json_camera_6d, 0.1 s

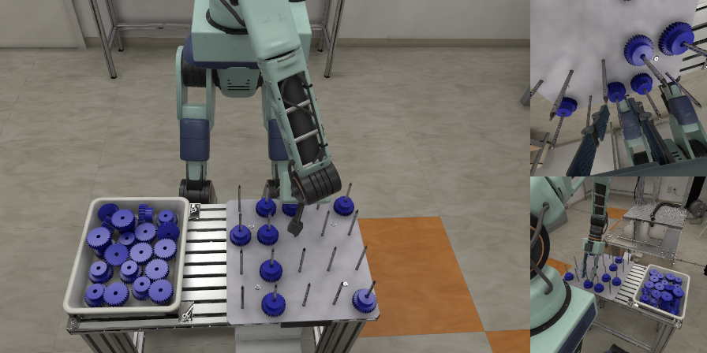R 70 43 1010, -6 13 99, -100 -1 -6, 44. Base. Camera 871, 4 -64 -76
{"arm": {"position": [0.070, 0.043, 1.010], "rotation": [-0.007, 0.992, -0.128, -0.998, -0.015, -0.061], "gripper": 0.044}, "base": [0.000, 0.000, 0.000]}

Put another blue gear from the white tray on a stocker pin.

{"arm": {"position": [0.067, 0.008, 0.966], "rotation": [-0.086, 0.977, -0.195, -0.995, -0.094, -0.030], "gripper": 0.044}, "base": [0.000, 0.000, 0.000]}
